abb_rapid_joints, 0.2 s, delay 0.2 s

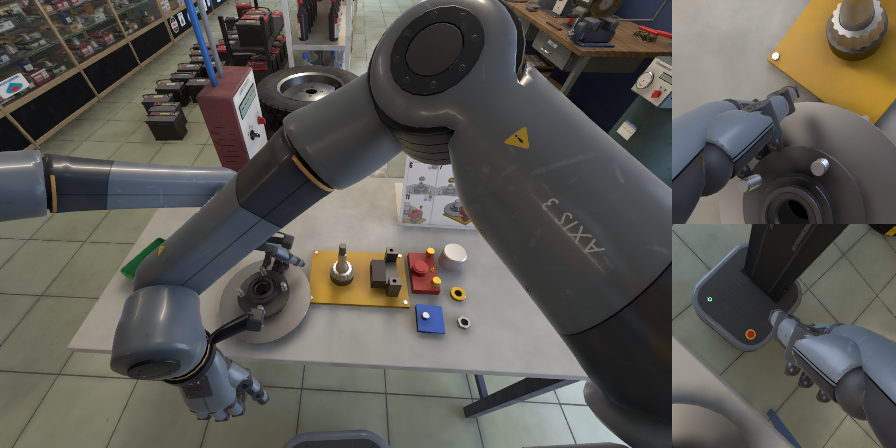R joints 118 4 -103 96 -67 51 100, 274 161 973, 60 5 -80, -80 -4 -60, 0, tips 67 95 79, 27 81 105, 6 85 111, -16 79 106. L joints 85 61 -104 99 -91 55 -144, 456 134 917, -49 18 -85, -81 28 52, 0, tips 67 -95 79, 27 -81 104, 6 -90 111, -16 -79 106. Torso joints 727. Head -2 49. Camera 131 -4 1479, 66 -2 -75, -4 -100 0
T_ROB_R: MoveAbsJ [118.4,4.3,-103.4,96.4,-67.2,51.5,99.8], vmax, fine, tool0;
T_ROB_R: g_MoveTo 0.0;
T_ROB_R: Set_thumb [67.2,95.1,79.0];
T_ROB_R: Set_index [27.3,81.3,104.9];
T_ROB_R: Set_middle [5.6,84.9,111.0];
T_ROB_R: Set_ring [-15.8,79.1,105.6];
T_ROB_L: MoveAbsJ [84.6,60.8,-103.6,99.3,-90.6,55.1,-144.1], vmax, fine, tool0;
T_ROB_L: g_MoveTo 0.0;
T_ROB_L: Set_thumb [67.1,-95.3,79.3];
T_ROB_L: Set_index [27.3,-81.3,104.3];
T_ROB_L: Set_middle [5.6,-90.3,111.4];
T_ROB_L: Set_ring [-15.8,-79.2,105.9];
Set_torso [727.1];
Set_head [-2.1,48.8];

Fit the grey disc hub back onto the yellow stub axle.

T_ROB_R: MoveAbsJ [118.6,4.2,-103.3,96.6,-67.2,51.5,100.1], vmax, fine, tool0;
T_ROB_R: Set_thumb [67.0,95.3,79.0];
T_ROB_R: Set_index [26.7,81.2,104.9];
T_ROB_R: Set_middle [5.6,85.7,111.7];
T_ROB_R: Set_ring [-16.2,78.5,106.0];
T_ROB_L: MoveAbsJ [84.5,61.4,-103.9,100.5,-90.6,55.6,-143.5], vmax, fine, tool0;
T_ROB_L: Set_index [26.7,-81.4,104.2];
T_ROB_L: Set_middle [5.6,-75.1,110.3];
T_ROB_L: Set_ring [-15.9,-79.0,105.8];
